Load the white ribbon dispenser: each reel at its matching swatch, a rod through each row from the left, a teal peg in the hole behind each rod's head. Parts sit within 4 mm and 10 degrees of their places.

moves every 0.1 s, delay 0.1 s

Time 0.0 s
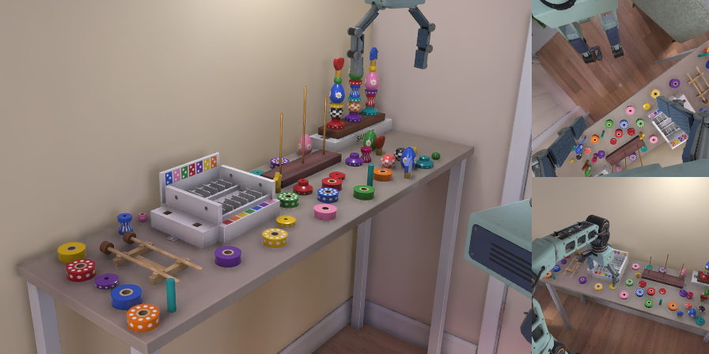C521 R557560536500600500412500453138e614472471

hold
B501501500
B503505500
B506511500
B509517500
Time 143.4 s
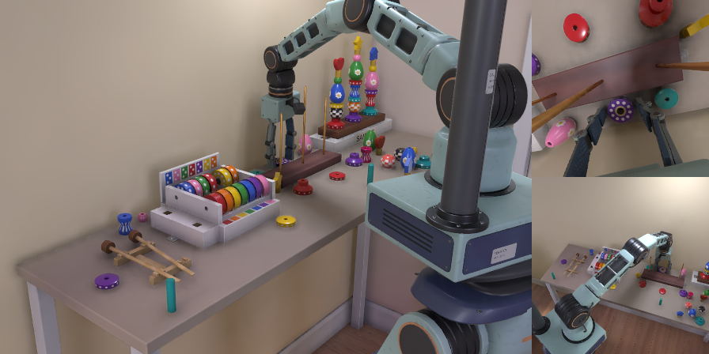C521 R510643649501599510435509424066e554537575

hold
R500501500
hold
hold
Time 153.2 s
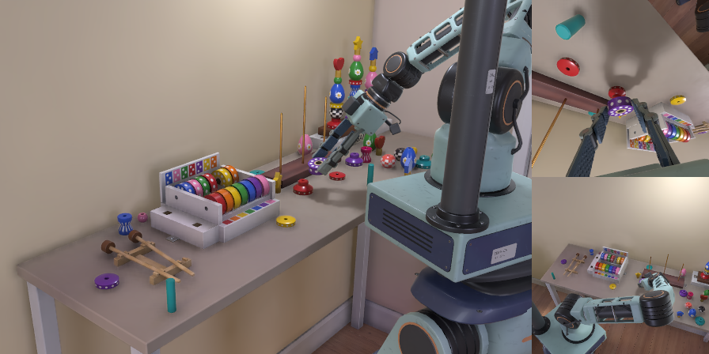C521 R534626602441581508514519403052e634518558

R471479486513496487500
R472480486512496487500
R474482487511497487500
R476483489510497488500
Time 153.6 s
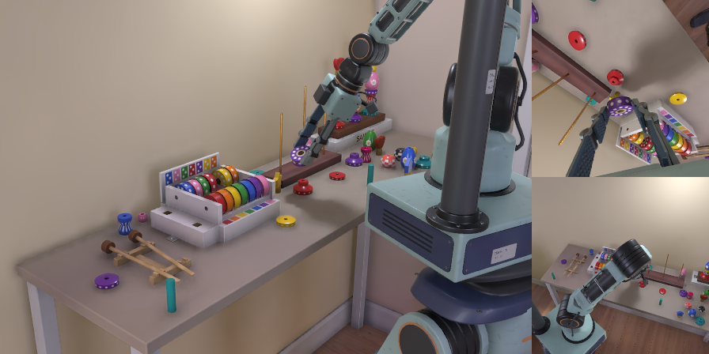C521 R522618595457588521524533409052e603492549

R477484490509497489500e444477463
R478485489508497489500e453485466
R477484489508497488500e461489469
R474483488509497486500e466494473
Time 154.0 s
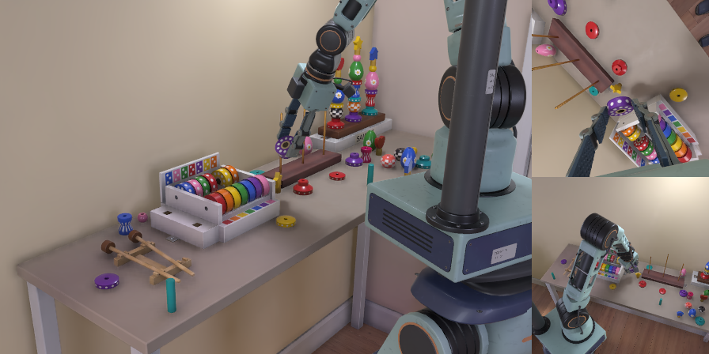C521 R512611590471590531534541415052e577481533

R471483486509496485500e469498478
R469483486509496484500
R469484486509496484500
R467487485508496484500
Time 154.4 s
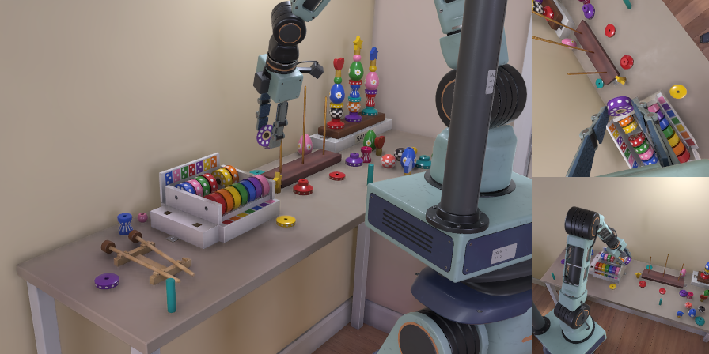C521 R498602583492589544550542425052e561480523

R466490485507496484500
R466495486507497483500
R466499487506497483500
R466507489506497482500
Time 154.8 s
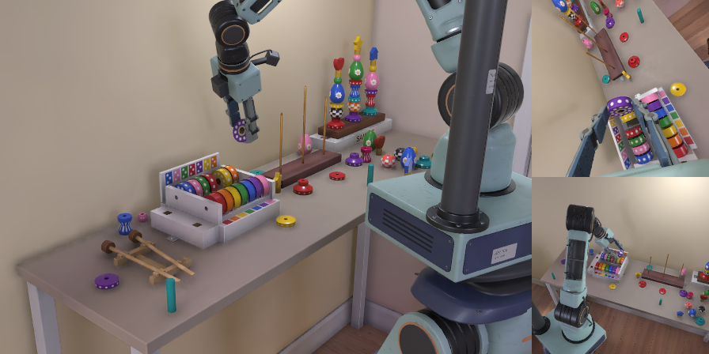C521 R483600576512584554564535431052e544488524

R469516491506497482500
R475525494505497483500
R481531498504497484500
R486537502503498488500
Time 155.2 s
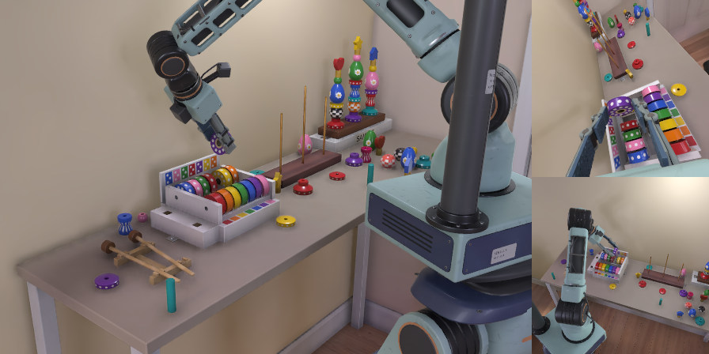C521 R472608573529575560573523436052e527502525

R491539503502499493500
R495531503
R498518502
R499508501
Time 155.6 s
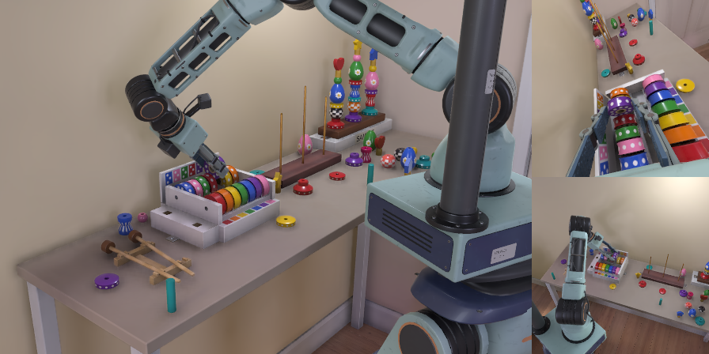C521 R469622574535570562576518437052e514519525

R500504501
R500502500
R500501500
hold
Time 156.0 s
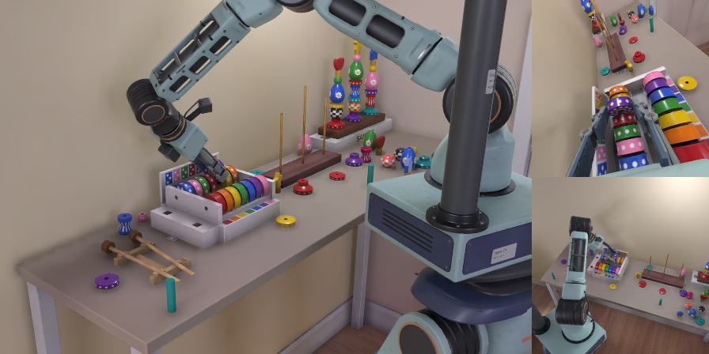C521 R469624575535570562576518437052e513520526

hold
hold
R500503500
R499508500
R498513501
